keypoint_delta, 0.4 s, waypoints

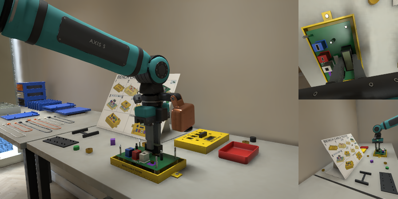R 7 222 650, 0 100 0, 67 0 75, 21. Camera 281, 0 13 99, 100 3 0

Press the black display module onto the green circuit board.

R501514500506499508492500491
